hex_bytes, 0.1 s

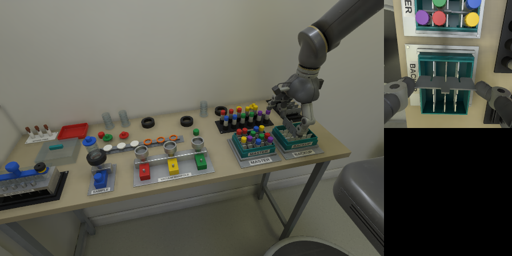R 334 457 596, 0 100 2, -18 -2 98, 82, tips 0 -57 176, 30 100 174, 0 48 178, -30 101 173. Base. Camera 554, -2 62 78, 100 4 0

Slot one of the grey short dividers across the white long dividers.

8017FB8028008008008F9800800800800800800800800800800800800800800800
